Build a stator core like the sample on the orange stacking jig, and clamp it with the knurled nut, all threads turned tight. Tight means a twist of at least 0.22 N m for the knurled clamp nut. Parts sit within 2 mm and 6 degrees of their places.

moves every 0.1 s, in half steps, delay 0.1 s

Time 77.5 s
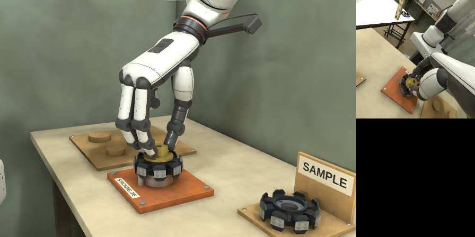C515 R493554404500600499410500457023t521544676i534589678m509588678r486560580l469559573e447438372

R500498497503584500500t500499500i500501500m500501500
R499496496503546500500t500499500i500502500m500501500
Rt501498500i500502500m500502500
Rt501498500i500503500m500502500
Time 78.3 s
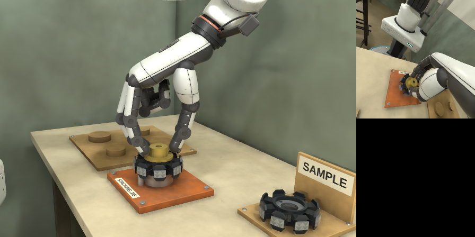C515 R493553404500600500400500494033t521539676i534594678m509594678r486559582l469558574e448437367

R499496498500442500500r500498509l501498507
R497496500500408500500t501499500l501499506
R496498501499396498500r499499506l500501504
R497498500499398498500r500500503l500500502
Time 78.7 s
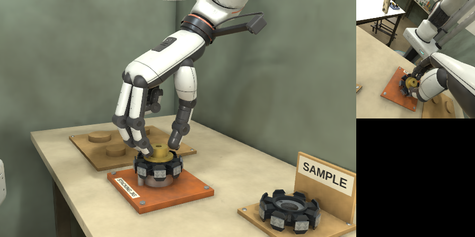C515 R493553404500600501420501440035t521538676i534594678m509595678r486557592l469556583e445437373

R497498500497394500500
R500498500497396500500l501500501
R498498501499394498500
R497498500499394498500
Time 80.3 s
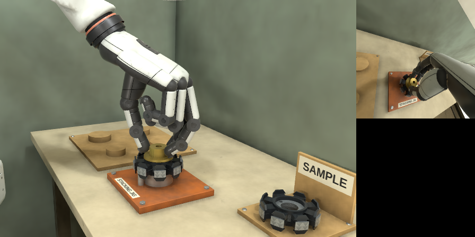C515 R492553404500600500597500475026t521542677i534589678m509589678r486557594l470556585e408422346

R501500502500596500500t503523493i498489497m500488495r500500496l501500496
R501500502500598500500i498490497r500500496l501501496
R501500502498598501500i498490497m499489496r500500496l501501496
R502500499500596503500t504520494m499490496r500500496
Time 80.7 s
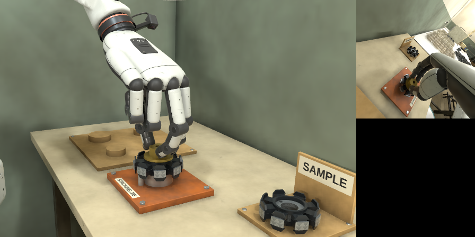C515 R492553404501600500562500422022t520544676i534588678m509588677r486557589l470556580e417424359

R502500499501598502500t504518495i499491498m499490497r500501496l500501497
R502500499501600502500t504517495i499492498m500491497r500501496l500501497
R502500499500598503500t503516496m500492497r499501496l500501497
R502500499501596502500t503514497i498494498m500493498r499501496l500501497
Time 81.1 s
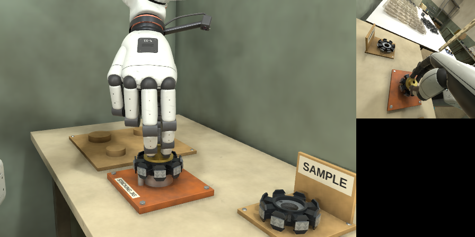C515 R493553404501600500483500401022t521544676i534588678m509587678r486558583l470558575e434432374

R502500499501598502500t503512497m500494498l500501497
R502500499502598503500t503510497i499495498m500495498r500502498l500501498
R502500499504598502500t502508498i499496499m500496498
R500500497503600500500t501505499i499497499m500497499
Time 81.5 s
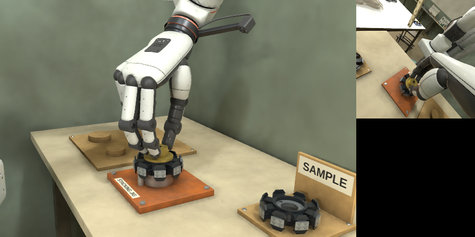C515 R493553404500600499420499440023t522544676i534589678m509588678r486560580l469559573e445437374

R500500497503598500500t500501500i500499500m500499500r500499500
R500500497503586500500t499500500i500501500m500501500r500499501l500500501
R499498496504548499500t500499500i500501500m500501500
R498498497504502499500t500498500i500502500m500502500
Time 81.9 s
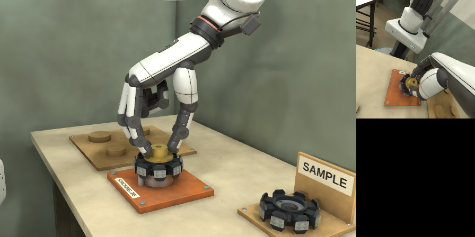C515 R493553404500600499400500493026t521542676i534590678m509589678r486559581l469559573e449437368

R499496498503448500500t501497500i500502500m500502500
R500496500500410500500t500495500i500504500m500506500r500499503l501499502
R498498501500396500500t500497500r500497504l502496504
R497498500500396500500t500499500m500503500r500499508l501498504
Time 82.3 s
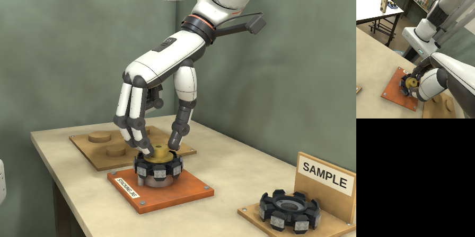C515 R493553404499600501419500441035t521538677i534594678m509595678r486557584l469557576e445437373

R499498498499398498500i500501500r500500506l500499503
R500498500498396497500r500500504l500500502
R499498498497396500500r500500503l500500502
R497498500497396500500r500500503l500500502
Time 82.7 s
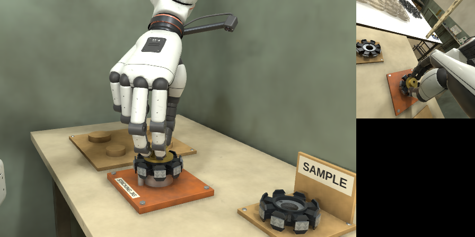C515 R493553404499600501475501403036t521538676i534595678m509595678r486557590l469556579e437434374

R499498498499394498500r500500503l501500502
R499496498500396497500l501500502
R496496498500394497500l500500502
R496498498500396497500l500500503
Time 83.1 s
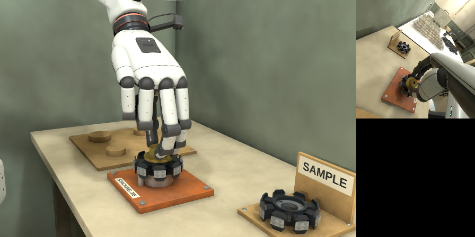C515 R493553404499600500560501420036t521538676i534595678m509595678r486557593l470556582e420425362

R497498500500396497500
R498498497502402499500t500504500i500496500m500495500l501499502
R496500495502420499500t500505500i500495500m500494500
R498500497502446499500i500495500m500494500
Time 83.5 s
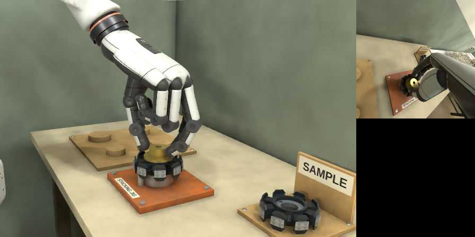C515 R493553404499600500598501480029t521541677i534591678m509591678r486557594l470555585e408422346

R499500498502474499500t500501500i500499500m500499500
R499500498502504499500t501509498i499496499m500496498r500501499l500501498
R500498500502548499500t502520494i498491497m499491496r500500496l501500496
R500498500500580497500t502525492i498488496m499487495l501500496
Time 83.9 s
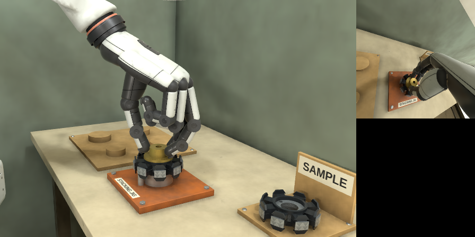C515 R492553404499600500597501477024t521544676i533589678m509589678r486557592l470556583e408422346

R501498502499594498500t502523492m500489495r500500496l501501496
R503498500500596500500t502522493i498488496m500489495r499500496l501501496
R503498500501598502500t502521494i498489497m500489496r499500496
R503498500500598503500r500501496l500501497
